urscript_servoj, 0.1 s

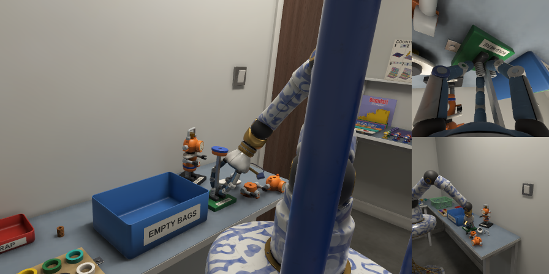R joints 49 50 32 102 10 39 -145, 525 -79 848, 15 49 -86, -39 83 40, 28, tips 0 -22 147, 19 11 147, -19 11 147. Torso joints 538. Base. Camera -282 422 1305, 85 -45 -28, -46 -89 6
servoj([0.8596, 0.8666, 0.5614, 1.7725, 0.1786, 0.6835, -2.5375])
rq_move(205)
set_thumb([0.000, -0.022, 0.147])
set_index([0.019, 0.011, 0.147])
set_middle([-0.019, 0.011, 0.147])
set_torso([0.538])
set_base([0.000, 0.000, 0.0000])

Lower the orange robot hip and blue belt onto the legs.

servoj([0.8645, 0.8526, 0.5640, 1.7804, 0.1873, 0.6808, -2.5266])
rq_move(204)
set_middle([-0.020, 0.011, 0.147])
set_base([0.000, 0.000, -0.0001])
